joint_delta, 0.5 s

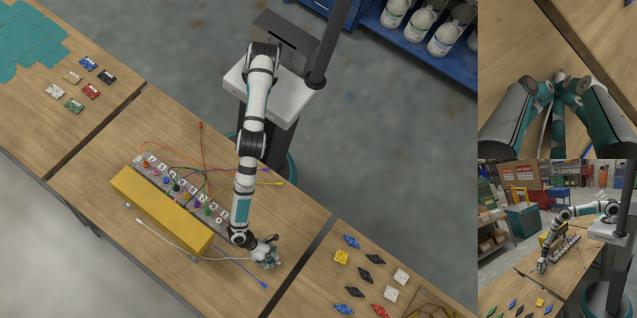R joints -30 87 65 -105 -44 148, 518 460 20, -18 67 -72, 98 4 -21, 6, tips 0 -11 145, 11 -4 144, 6 8 144, -6 11 145, -11 -5 145. Torso joints 935. Base. Camera 1022 525 1965, -37 -22 -90, -61 79 6

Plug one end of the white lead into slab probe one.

R500448552501499499494t500502499i496502498m497496499r501495498l506503497 B500500500
